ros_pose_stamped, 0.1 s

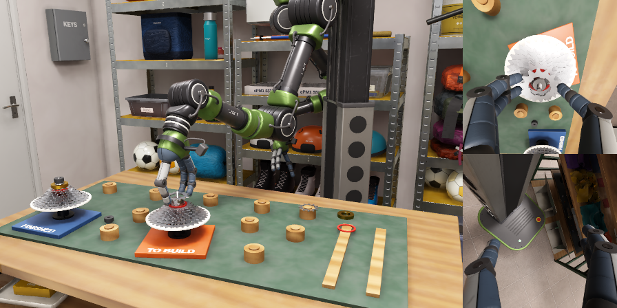R 92 -142 844, -4 56 -82, 63 65 42, 126, tips 0 -75 146, 12 74 147, -12 74 147. L 499 611 1024, -1 -1 -100, 53 85 -1, 55, tips 0 36 145, 12 -36 147, -12 -36 147. Base. Camera 427 1541 1352, -6 -97 -24, -100 7 -2
right_pose: {position: {x: 0.0918, y: -0.1424, z: 0.8438}, orientation: {x: -0.314, y: -0.902, z: -0.272, w: 0.118}}
right_gripper: {position: 0.1261}
right_thumb: {thumb_x: 0.0000, thumb_y: -0.0749, thumb_z: 0.1456}
right_index: {index_x: 0.0115, index_y: 0.0737, index_z: 0.1467}
right_middle: {middle_x: -0.0115, middle_y: 0.0737, middle_z: 0.1467}
left_pose: {position: {x: 0.4994, y: 0.6110, z: 1.0244}, orientation: {x: -0.275, y: -0.961, z: 0.006, w: 0.001}}
left_gripper: {position: 0.0548}
left_thumb: {thumb_x: 0.0000, thumb_y: 0.0361, thumb_z: 0.1451}
left_index: {index_x: 0.0115, index_y: -0.0358, index_z: 0.1468}
left_middle: {middle_x: -0.0115, middle_y: -0.0358, middle_z: 0.1467}
base: {forward: 0.0000, left: 0.0000, turn_left: 0.000}

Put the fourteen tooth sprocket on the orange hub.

right_pose: {position: {x: 0.0919, y: -0.1424, z: 0.8438}, orientation: {x: -0.314, y: -0.902, z: -0.272, w: 0.118}}
right_index: {index_x: 0.0115, index_y: 0.0736, index_z: 0.1468}
right_middle: {middle_x: -0.0115, middle_y: 0.0736, middle_z: 0.1468}
left_pose: {position: {x: 0.4994, y: 0.6109, z: 1.0182}, orientation: {x: -0.275, y: -0.961, z: 0.006, w: 0.001}}
left_gripper: {position: 0.0399}
left_thumb: {thumb_x: 0.0000, thumb_y: 0.0312, thumb_z: 0.1445}
left_index: {index_x: 0.0115, index_y: -0.0320, index_z: 0.1465}
left_middle: {middle_x: -0.0115, middle_y: -0.0319, middle_z: 0.1464}
base: {forward: -0.0001, left: 0.0001, turn_left: 0.000}
